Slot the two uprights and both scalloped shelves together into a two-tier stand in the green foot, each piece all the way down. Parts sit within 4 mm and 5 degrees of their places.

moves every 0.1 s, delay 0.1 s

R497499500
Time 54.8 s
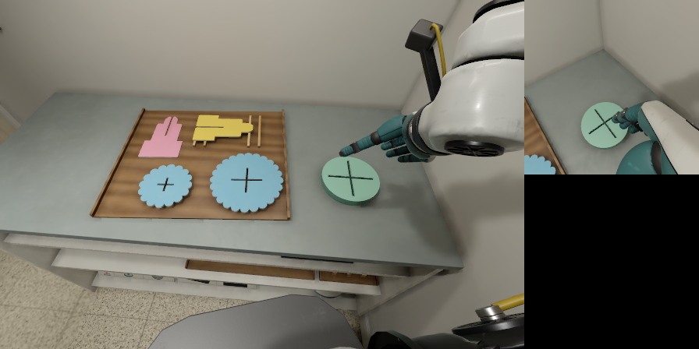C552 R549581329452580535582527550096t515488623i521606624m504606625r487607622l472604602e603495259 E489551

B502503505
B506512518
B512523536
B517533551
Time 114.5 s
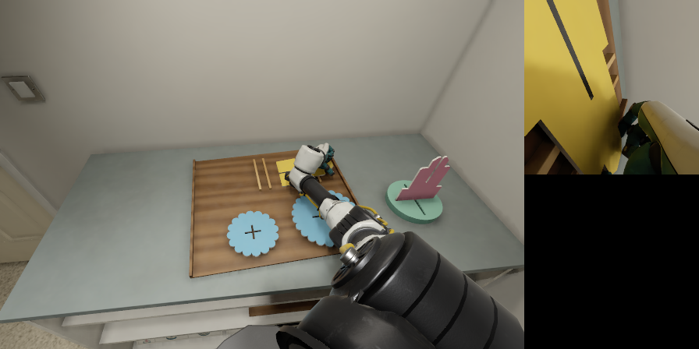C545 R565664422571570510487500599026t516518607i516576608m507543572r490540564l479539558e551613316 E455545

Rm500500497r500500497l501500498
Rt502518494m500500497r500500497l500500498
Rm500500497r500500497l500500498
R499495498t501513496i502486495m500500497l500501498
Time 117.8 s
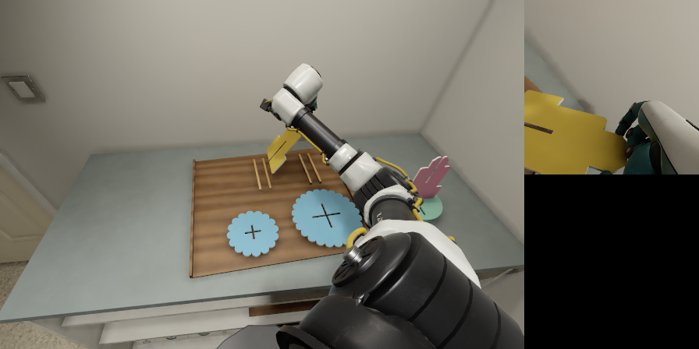C545 R535614418534594505486500599027t517518607i516577608m507545564r490542558l478541553e562595326 E455545

R508477505502496492500t501517495i503482493
R512465508504494487500t501518495i503482493m500501499r500500498l500501499
R515456510505493484500m500501498r500501498
R516451511506493482500r500501498l500501498
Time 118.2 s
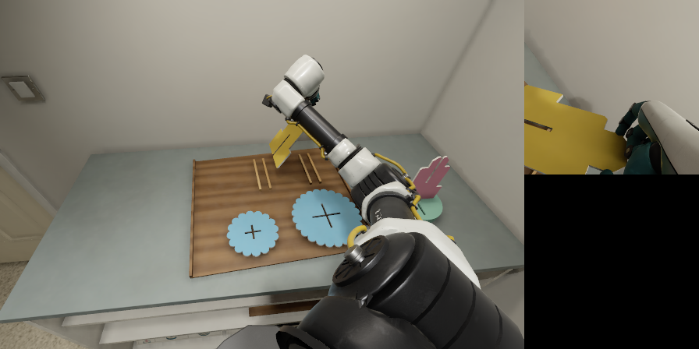C545 R538606420543590510481498598026t516519607i516576607m507544565r490542558l478541553e560594328 E455545

R515451510506493482500
R514451509506492483500m500500499r500500499
R514450508506492483500
R513451507506492483500
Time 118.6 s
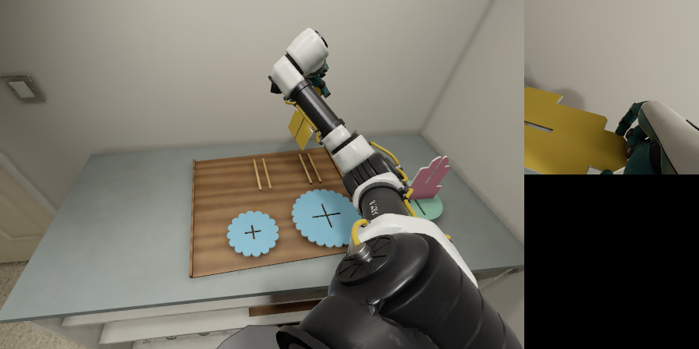C545 R546586426562575522470496595026t516519607i516576607m507545563r490543556l478542551e556590332 E455545

R511453506506492483500
R509459505504493485500
R507468503503495488500
R503482501502498493500
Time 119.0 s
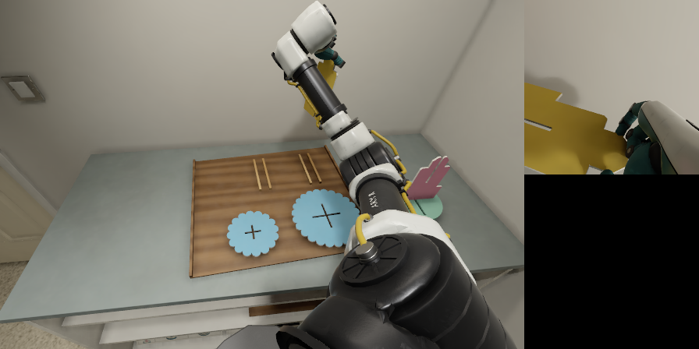C545 R551567430575557535459498591026t516519607i516576607m507545563r490543556l478542551e553586335 E455545

R501492499501499497500
hold
hold
hold
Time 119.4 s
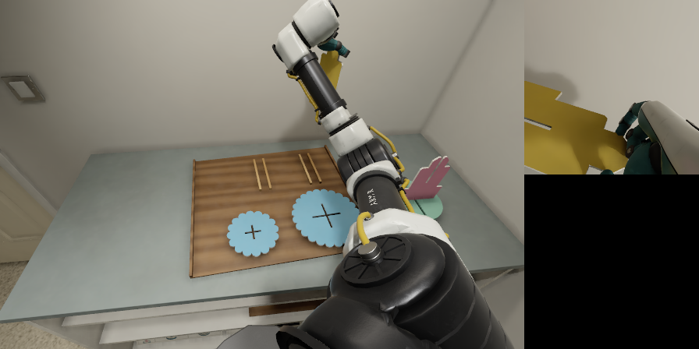C545 R552562430577552537457499590026t516519607i516576607m507545563r490543556l478542551e553585336 E455545

hold
B498500496
B492500483
B483499466
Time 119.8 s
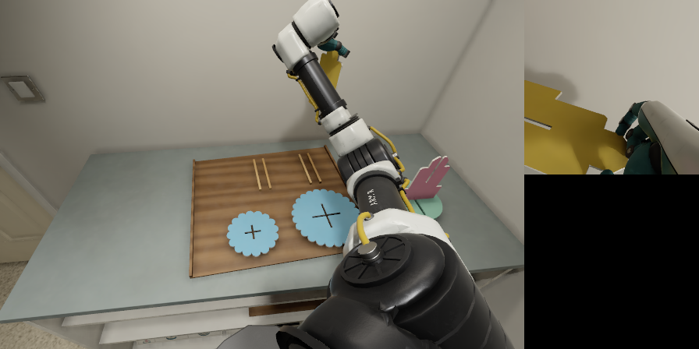C546 R552562430577552537457499590026t516519607i516576607m507545563r490543556l478542551e553585336 E455545

B474499451
B468499439
B465500433
B466500434
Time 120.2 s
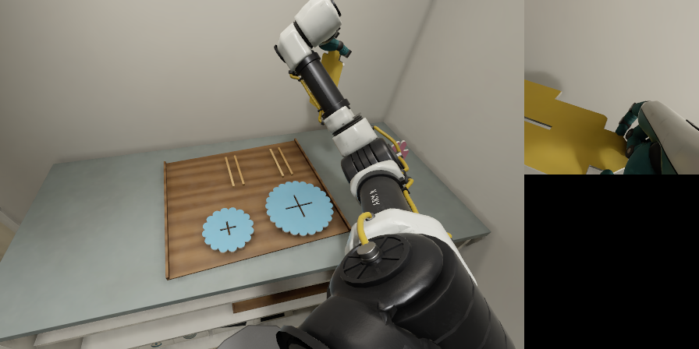C546 R553562429577552537457499590026t516519607i516576607m507545563r490543556l478542551e556584334 E455545

B469500439
B476500451
B483500466
B492500485
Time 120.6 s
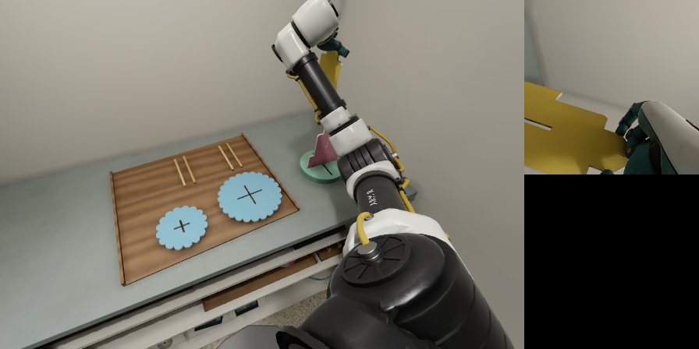C545 R552562430577552538457499590026t516519607i516576607m507545563r490543556l478542551e551585337 E455545

hold
hold
hold
hold
